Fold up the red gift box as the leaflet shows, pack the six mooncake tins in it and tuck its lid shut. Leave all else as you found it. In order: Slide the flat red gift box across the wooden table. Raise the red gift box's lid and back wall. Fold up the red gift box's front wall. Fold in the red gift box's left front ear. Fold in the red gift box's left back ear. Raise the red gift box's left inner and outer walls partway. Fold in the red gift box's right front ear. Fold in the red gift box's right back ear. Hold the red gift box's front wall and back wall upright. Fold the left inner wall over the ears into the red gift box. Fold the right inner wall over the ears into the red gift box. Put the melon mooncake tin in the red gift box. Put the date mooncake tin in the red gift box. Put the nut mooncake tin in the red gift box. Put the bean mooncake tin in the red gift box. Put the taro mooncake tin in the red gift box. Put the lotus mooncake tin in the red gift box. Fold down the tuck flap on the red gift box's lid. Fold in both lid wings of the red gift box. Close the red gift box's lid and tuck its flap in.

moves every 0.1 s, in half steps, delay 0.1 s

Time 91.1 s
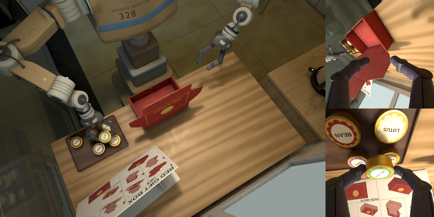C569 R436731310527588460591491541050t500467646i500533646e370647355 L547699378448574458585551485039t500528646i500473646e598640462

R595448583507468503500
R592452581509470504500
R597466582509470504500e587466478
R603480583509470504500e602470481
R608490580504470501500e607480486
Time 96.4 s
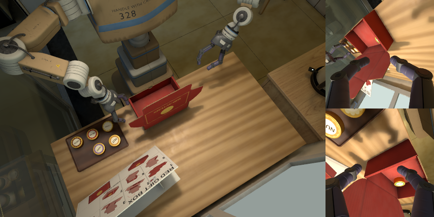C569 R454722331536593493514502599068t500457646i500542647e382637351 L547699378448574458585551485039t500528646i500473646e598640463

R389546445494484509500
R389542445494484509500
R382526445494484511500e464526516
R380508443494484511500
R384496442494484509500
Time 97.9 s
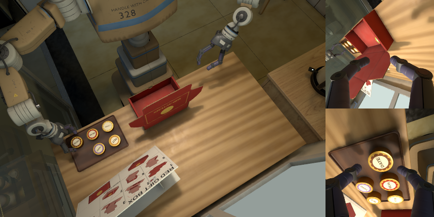C569 R398737303522597493487510599068t500457646i500542647e366648357 L547699378448574458585551485039t500528646i500473646e598640462

R496540499
R494546499t500512500i500488500
R496524501t500502499i500496499
Rt500506499i500490498
Rt500510497i500484496
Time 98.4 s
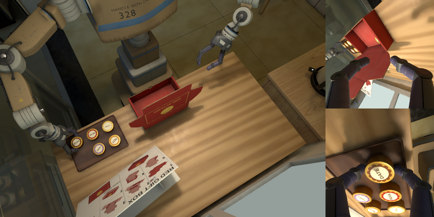C569 R397744302522597493487510599051t500466646i500534647e368651356 L547699378448574458585551485039t500528646i500473646e598640462

R500480502t500511497i500483496
R502448502t500513497i500482496
R524434516500492500500
R560448541500478500500t500512498
R588468559500468500500
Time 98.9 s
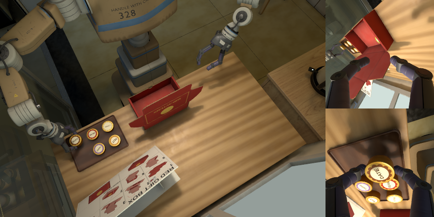C569 R400735304522597494483510598050t500467646i500533646e367648357 L547699378448574458585551485039t500528646i500473646e598640462

R604484570500462500500
R609492573500460500500
R609492573502460500500
R609482571502460500500
R606468570502462500500
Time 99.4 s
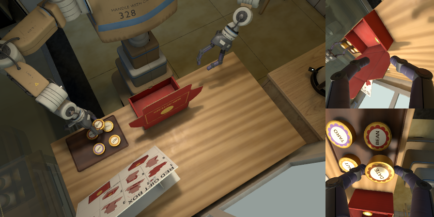C569 R427732322523597501451510587049t500467646i500533646e371646355 L547699378448574458585551485039t500528646i500473646e598640462

R604456568502464498500
R602448569502464498500
R602454569500462500500e579468479
R606466570500462500500e596470482
R606482568502464500500e605482486
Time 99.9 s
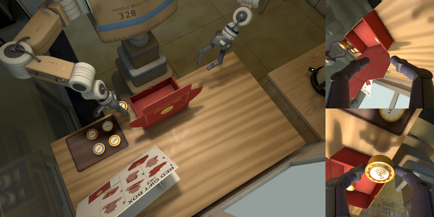C569 R454722339521598508425510565049t500467646i500533646e388639349 L547700378448574458585551485039t500528646i500473646e598640462

R612488569502462498500e613490491
R610496569502462498500e616492500
R608498569500462498500e620498510
R608498566500462500500e625500521
R613496564500460500500e630498534
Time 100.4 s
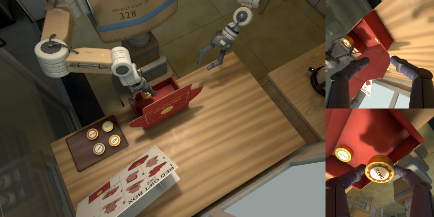C569 R487720359515597516406509532049t500467646i500533646e424636349 L547699378448574458585551485039t500528646i500473646e598640462

R601506544500466498500
R582526520500474498500
R549532500500484498500
R520518496
R500502498500498498500
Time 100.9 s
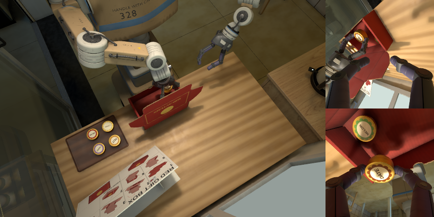C569 R505725364512597520401509512049t500467646i500533646e444638357 L547699379448574458585551485039t500528646i500473646e598640462

R496496501500500498500
R496496501
R496514501
R496544501
R496566501
